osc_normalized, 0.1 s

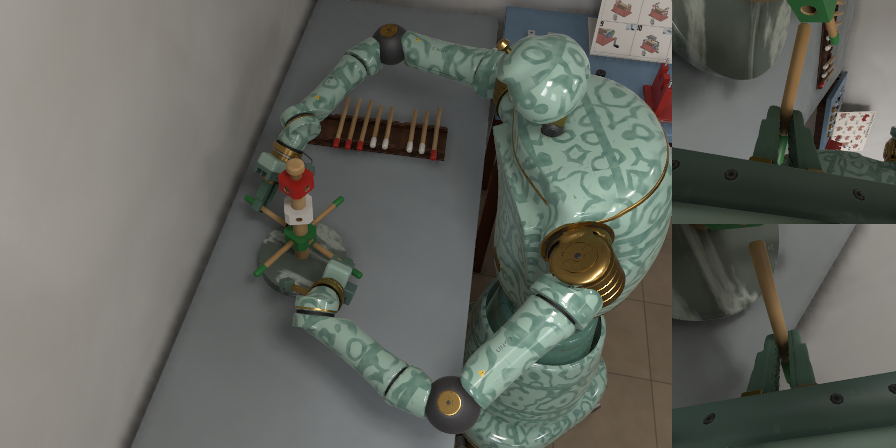R 685 -138 100, 49 51 -71, 49 51 71, 10. L 502 42 101, -31 -82 -47, -35 -36 86, 10. Base. Camera 555 852 1232, -3 -63 -77, -100 5 -1

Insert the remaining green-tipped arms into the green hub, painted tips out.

[-0.007, 0.010, 0.001, 0.000, 0.000, 0.000, 1.00, 0.008, -0.010, 0.001, 0.000, 0.000, 0.000, 1.00, 0.000, 0.000, 0.000]
